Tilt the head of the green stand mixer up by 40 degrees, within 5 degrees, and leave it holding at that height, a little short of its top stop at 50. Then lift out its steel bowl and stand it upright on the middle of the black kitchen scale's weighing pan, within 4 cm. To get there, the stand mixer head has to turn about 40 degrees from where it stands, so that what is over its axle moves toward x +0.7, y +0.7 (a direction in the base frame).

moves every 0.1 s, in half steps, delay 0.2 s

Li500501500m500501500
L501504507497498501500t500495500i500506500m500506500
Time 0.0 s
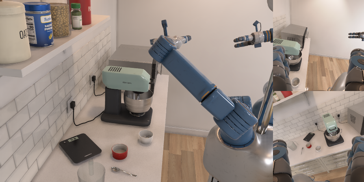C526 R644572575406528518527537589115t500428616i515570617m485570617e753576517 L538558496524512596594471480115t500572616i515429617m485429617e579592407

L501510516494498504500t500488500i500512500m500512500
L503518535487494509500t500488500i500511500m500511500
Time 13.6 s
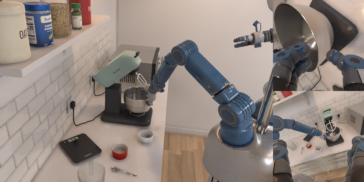C526 R644573575406528518527537589115t500428616i515570617m485570617e753576517 L526677600474580555534561428028t500526616i515476617m485475617e560577522

L499522502t500494497i500505497m500505498e487520503
L497514501t500499499i500502499m500501499e493512501
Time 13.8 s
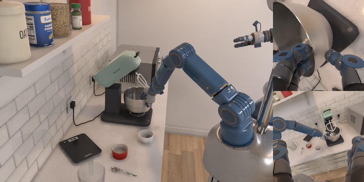C526 R644573575406528518527537589115t500428616i515570617m485570617e753576517 L525682601474580555534561428021t500523616i515480618m485478617e558581523

L499504502t500495498i500504498m500504498e496506500
L502502501501500498500t500493497i500506498m500506498e498502499
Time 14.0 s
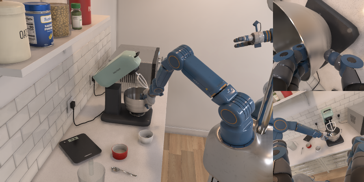C526 R644573575406528518527537589115t500428616i515570617m485570617e753576517 L525685601474580555534561428018t500521615i515481617m485480617e556583523

Lt500493496i500507497m500506497
Lt500502502i500498502m500498502
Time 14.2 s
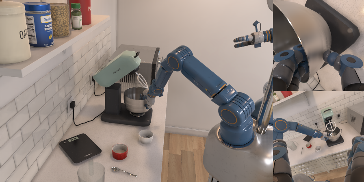C526 R644573575406528518527537589115t500428616i515570617m485570617e753576517 L525685601474580555534561428015t500519614i515483616m485481616e556584523

Lt500501503i500496502m500500502
Lt500502504m500495503
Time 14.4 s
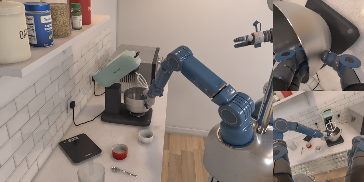C526 R644573575406528518527537589115t500428616i515570617m485570617e753576517 L525686601474579555534561428009t500516613i515485615m485484615e556584523

L501498498t500499502m500497501
Lt500497501
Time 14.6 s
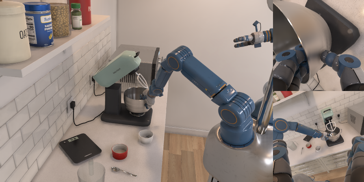C526 R644573575406528518527537589115t500428616i515570617m485570617e753576517 L525686601474580555534561428010t500516614i515484616m485483616e556584524

Lt500495500
Lt500495500
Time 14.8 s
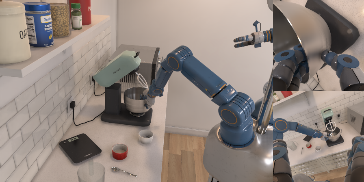C526 R644573575406528518527537589115t500428616i515570617m485570617e753576517 L525686601474580555534561428011t500515616i515482617m485481617e556584523

Lt500497498i500502499m500503499
Lt500497498i500503499
Lt500497498i500504499m500505499
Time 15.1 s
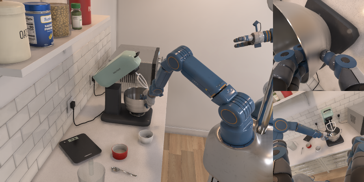C526 R644573575406528518527537589115t500428616i515570617m485570617e753576517 L525686601474580555534561428009t500513616i515482617m485481617e556584523

hold
Lt500497498
L500498500t500496498i500503499
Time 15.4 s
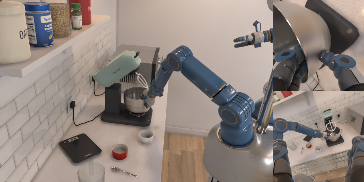C526 R644573575406528518527537589115t500428616i515570617m485570617e753576517 L525686601474580555534561428005t500512615i515484617m485484617e556584523

L500494500t500495497m500503498
L499490502i501504498
L500484500t500495497m500504498
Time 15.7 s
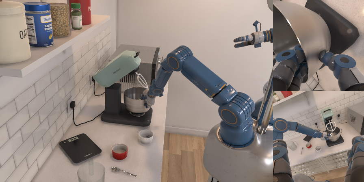C526 R644573575406528518527537589115t500428616i515570617m485570617e753576517 L525686601474580555534561428005t500512615i515484617m485484617e556584523

L501478498i500505497
L501480498t500495497i500506497m500506497
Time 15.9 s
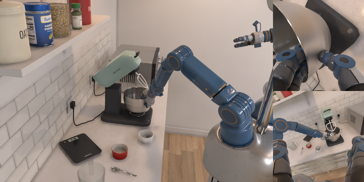C526 R644573575406528518527537589115t500428616i515570617m485570617e753576517 L525685601474580555534560428004t500510615i515484617m485484617e557583524

L501482498t500494497
Lt500494496i501508496m500508496
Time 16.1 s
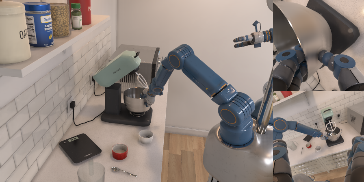C526 R643573575406528518527537589115t500428616i515570617m485570617e753576517 L525683601475580555535560428004t500510615i515484617m485484617e558582524

Lt500493495i501509495
hold
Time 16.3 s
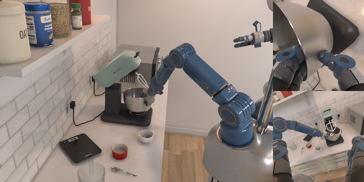C526 R644573575406528518527537589115t500428616i515570617m485570617e753576517 L525682601475580554535560428005t500511615i515483617m485483617e559580524

Lt500491495i501510495m500509495
L502494501504500502500
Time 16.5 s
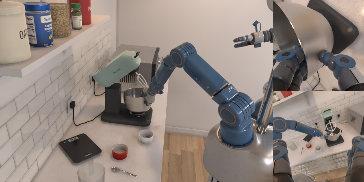C526 R644573575406528518527537589115t500428616i515570617m485570617e753576517 L525681601475580554535560428005t500511615i515483617m485483617e560580524

L502496501507500504500
L500494500511500505500t500490493i501511494m500510494
L498492499514500507500
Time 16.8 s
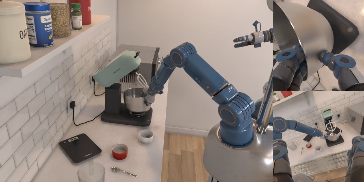C526 R644573575406528518527537589115t500428616i515570617m485570617e753576517 L525681601475580554535560428005t500511615i515484617m485484617e560580524

L500492500518500509500t500489492i501512493m499511493
L501492498516500508500
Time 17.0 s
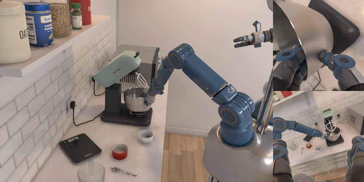C526 R644573575406528518527537589115t500428616i515570617m485570617e753576517 L525682601474579556534562429005t500511615i515484617m485483617e556581521

L501492498513500506500
L502494501t500488491i501513492m499512493
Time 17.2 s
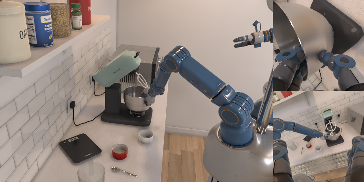C526 R643573575406528518527537589115t500428616i515570617m485570617e753576517 L525681601472575560532566432005t500511615i515484617m485484617e551584517

hold
hold
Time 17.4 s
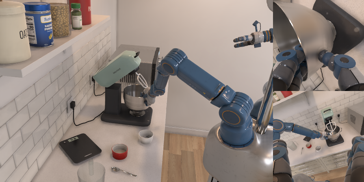C526 R643573575406528518527537589115t500428616i515570617m485570617e753576517 L525681601470572562531569435004t500511615i515484617m485484617e548586514

hold
L502498487504498502500
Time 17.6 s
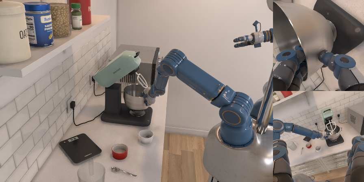C526 R644573575406528518527537589115t500428616i515570617m485570617e753576517 L525681601470572563531569435004t500511615i515484617m485484617e548586513

L502498474504494502500
L502496452504488502500
